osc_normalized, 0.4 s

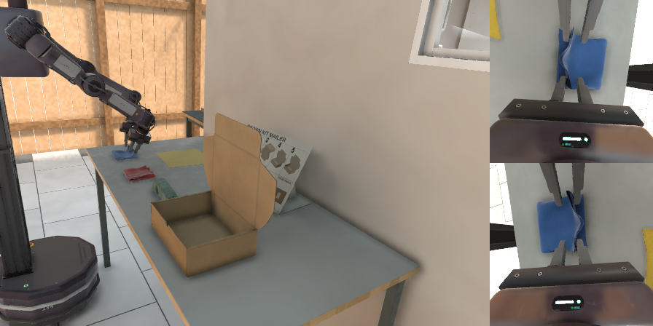R 490 -18 842, -30 37 -88, 95 6 -30, 22. L 485 73 842, -25 -41 -88, -95 -6 29, 22. Base. Camera 146 -1863 1461, 46 82 -34, 88 -47 6

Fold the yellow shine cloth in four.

[0.152, -0.001, 0.046, 0.017, -0.160, -0.010, 0.55, 0.154, 0.015, 0.047, 0.017, -0.150, 0.005, 0.55, 0.000, 0.000, 0.000]
